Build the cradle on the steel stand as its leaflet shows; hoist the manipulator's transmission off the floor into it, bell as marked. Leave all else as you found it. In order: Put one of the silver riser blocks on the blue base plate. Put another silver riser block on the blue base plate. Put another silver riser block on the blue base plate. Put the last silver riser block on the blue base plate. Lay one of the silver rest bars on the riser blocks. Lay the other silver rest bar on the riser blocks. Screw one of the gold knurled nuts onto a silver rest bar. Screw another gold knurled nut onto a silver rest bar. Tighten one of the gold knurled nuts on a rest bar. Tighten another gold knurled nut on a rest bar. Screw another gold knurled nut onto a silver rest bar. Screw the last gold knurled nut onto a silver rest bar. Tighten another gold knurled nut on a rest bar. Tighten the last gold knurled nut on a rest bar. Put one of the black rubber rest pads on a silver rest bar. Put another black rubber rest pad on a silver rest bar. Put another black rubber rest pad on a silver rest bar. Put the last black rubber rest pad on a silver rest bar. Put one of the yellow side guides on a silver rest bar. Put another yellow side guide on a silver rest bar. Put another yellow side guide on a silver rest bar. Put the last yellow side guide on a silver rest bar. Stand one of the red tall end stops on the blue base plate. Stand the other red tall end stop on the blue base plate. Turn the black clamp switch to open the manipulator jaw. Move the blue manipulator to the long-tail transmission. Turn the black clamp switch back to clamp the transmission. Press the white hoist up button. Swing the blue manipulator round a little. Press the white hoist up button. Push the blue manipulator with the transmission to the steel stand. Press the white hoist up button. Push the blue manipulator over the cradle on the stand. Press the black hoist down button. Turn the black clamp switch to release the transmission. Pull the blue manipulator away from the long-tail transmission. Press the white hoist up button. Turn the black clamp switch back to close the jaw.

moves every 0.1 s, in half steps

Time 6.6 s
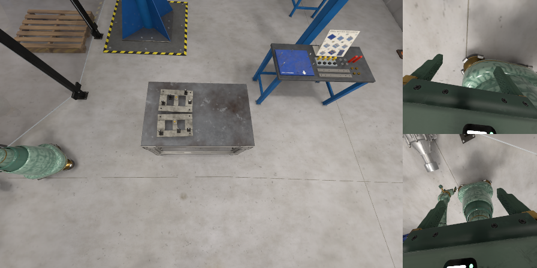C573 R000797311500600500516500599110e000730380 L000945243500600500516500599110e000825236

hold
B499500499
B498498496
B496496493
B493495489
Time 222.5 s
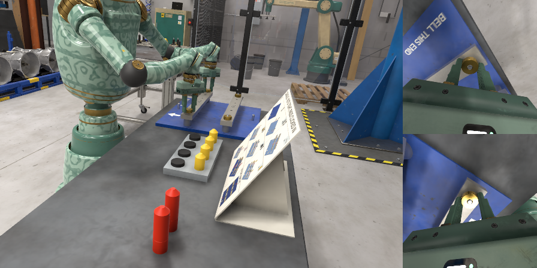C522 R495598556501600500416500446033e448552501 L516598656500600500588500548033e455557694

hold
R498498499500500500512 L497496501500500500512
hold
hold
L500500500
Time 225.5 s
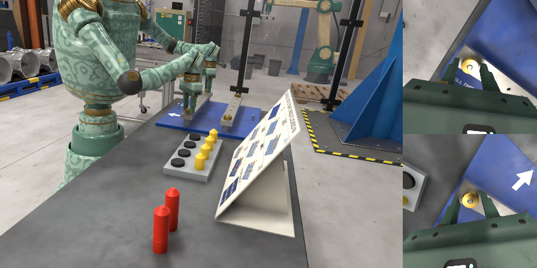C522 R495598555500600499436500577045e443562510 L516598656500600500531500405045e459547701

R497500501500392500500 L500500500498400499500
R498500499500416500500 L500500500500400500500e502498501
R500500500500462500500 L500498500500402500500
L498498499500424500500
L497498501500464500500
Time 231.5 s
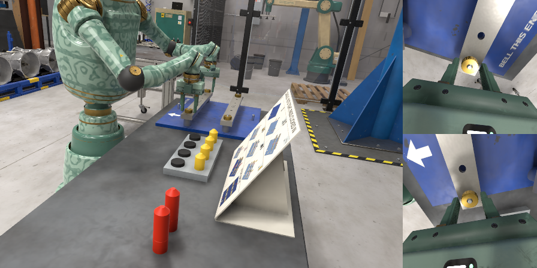C522 R495598556500600501599500488045e445557505 L516598657501600500400501497045e457551699

R498498499498398499500e496508507 L500498500500392500500
R498498499500400500500 L500500500498394499500
R500500500500398500500 L498500499498390499500
R500500500500398500500e495508509 L498498499499390502500e502494501
R498498499500400500500 L500498500499392502500
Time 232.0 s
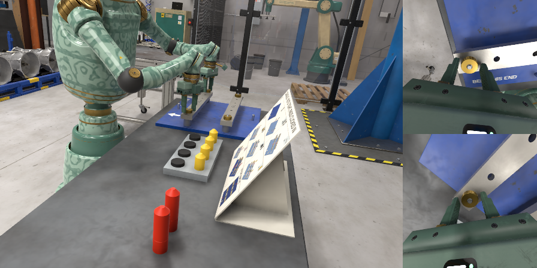C522 R495598556500600500565500576045e444559507 L516598656500600500453500412045e458548700

R498498499500400500500 L500498500500392500500
R500500500500400500500e495510509 L499498502500392500500
R500500500500402500500 L499500502500394500500
R500500500499400497500 L498500499500394500500e501498503
R500498500501398498500 L499498497498392499500
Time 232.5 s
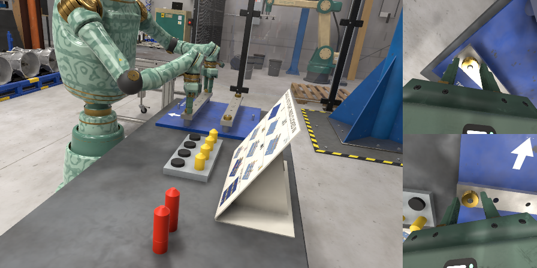C522 R495598556500600500475501597045e443561509 L516598657500600500552500415045e459546701

R498498499500400500500e495506509 L498498499498392499500
R500498500500400500500 L500498500500398500500
R499500502500400500500 L499500502500438500500
R498500499500408500500e495508509
R498498499500444500500
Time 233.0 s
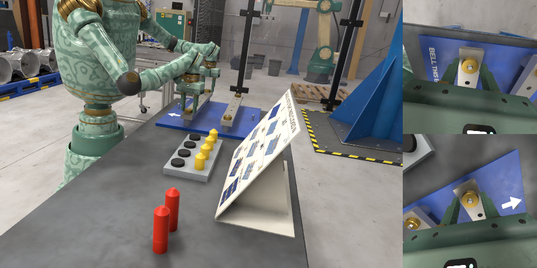C522 R495598556500600500407500536045e442563511 L516598657500600500595500468045e459545702

R500498500500480500500
R500500500
R498500499500500500460 L498498499500500500460
R497500501500500500460 L498498499500500500460
R499500502500502500460 L498498499500500500468
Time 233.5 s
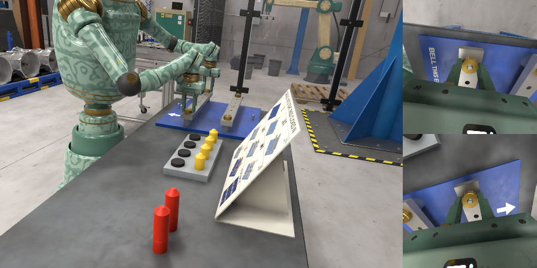C522 R495598556500600500404500527033e441563511 L516598657501600500595499468032e459545702

R500500500500502500490
R500500500498508499490 L498498499500508500500
R500500500498546499490 L498498499500546500500
R500500500501588498500e503496495 L498498499500588500500e496510494
R500500500501606498500 L498498499500604500500
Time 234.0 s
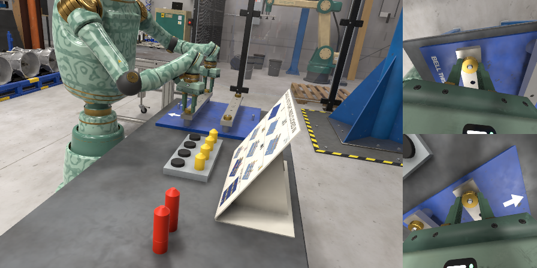C522 R495598556500600499419500558033e442562510 L516598656501600500578499438031e459546701

R500500500501610498500 L498498499500608500500
R500500500501608498500e503496495 L500498500500608500500
R500500500500610500500 L500498500500610500500
R500498500500608500500e505496496 L500498500500608500500e496512494
R500498500500610500500 L500498500500608500500
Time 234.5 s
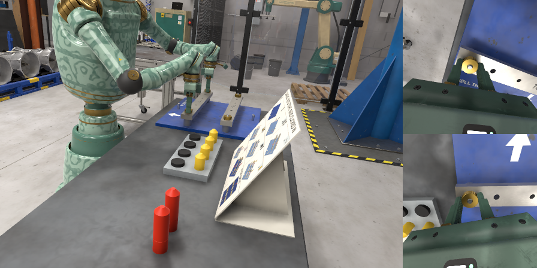C522 R495598556500600500511500599033e443561508 L516598657500600500484500401031e458548700

R500498500500608500500 L498498499501606498500
R500498500500608500500e503494495 L498498499501608498500
R500498500500608500500 L498498499500608500500
R501498498500608500500 L498498499501608498500e497510492
R501498498500608500500 L498498499501610498500
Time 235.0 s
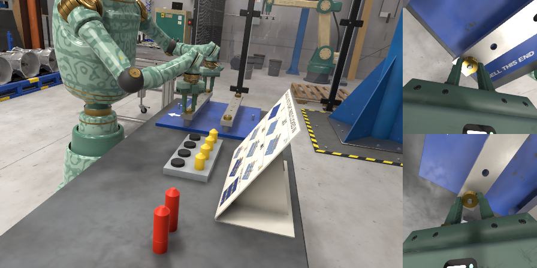C522 R495598556500600500592500540033e444558506 L516598657500600500407500464031e458550699

R499498497498608499500e503494495 L498498499501608498500
R499498497498610499500 L498498499501608498500
R499498497500610500500 L498498499501610498500e496512494
R498498499500608500500 L498498499500608500500
R498498499500608500500e503494495 L498498499500608500500
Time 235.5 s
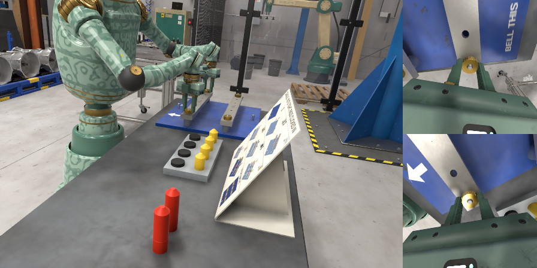C522 R495598556500600500580500441033e446556504 L516598657500600500422500563031e457552698

R498498499500606500500 L498498499500608500500
R498498499500608500500 L498498499500610500500e495512493
R498498499500608500500 L498498499500608500500
R498498499500608500500e502494496 L498498499500606500500
R498498499500608500500 L498498499500608500500
